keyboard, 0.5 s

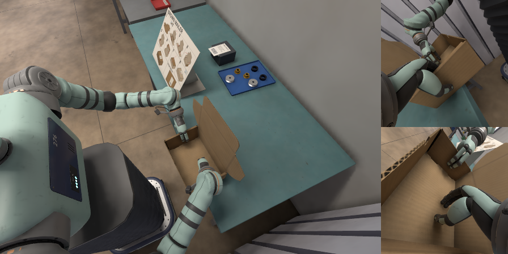R 34 794 238, 9 100 3, -14 -1 99, 28, tips 12 20 104, 18 61 105, 4 60 106. L -58 772 387, 9 98 -17, -44 19 88, 14, tips 14 -28 103, 18 -54 105, 4 -55 105. Base. Camera 1589, -2 87 50, 100 3 0

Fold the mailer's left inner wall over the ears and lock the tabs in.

L> r1 s1 k3 l1 x14 thumb 0 -1 0 index 0 3 -1 middle 0 3 -1
